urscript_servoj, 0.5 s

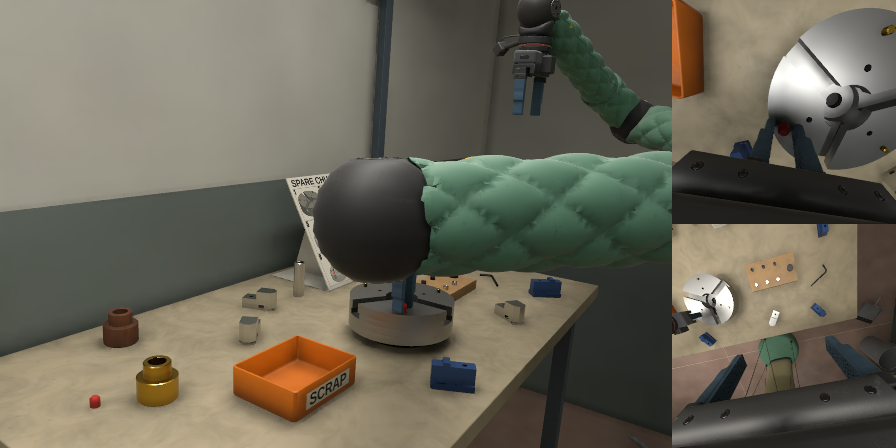R joints 98 50 -64 118 -69 115 -105, 605 -212 461, 0 0 -100, 0 -100 0, 110. L joints 87 48 -94 118 84 -85 70, 673 170 97, 0 0 -100, 1 -100 0, 26. Torso joints 682. Base. Camera 208 1048 451, 57 -80 -21, -81 -59 5
servoj([1.7079, 0.8641, -1.1129, 2.0623, -1.2066, 2.0099, -1.8409]) # right
rq_move(0) # right
servoj([1.5099, 0.8458, -1.6415, 2.0572, 1.4698, -1.4857, 1.2259]) # left
rq_move(195) # left
set_torso([0.682])
set_base([0.000, 0.000, 0.0000])

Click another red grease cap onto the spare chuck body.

servoj([1.7144, 0.8608, -1.1105, 2.0564, -1.2008, 2.0154, -1.8401]) # right
servoj([1.5633, 0.8667, -1.6348, 2.0482, 1.5239, -1.5092, 1.1917]) # left
rq_move(184) # left
set_torso([0.677])
set_base([0.000, 0.000, 0.0003])
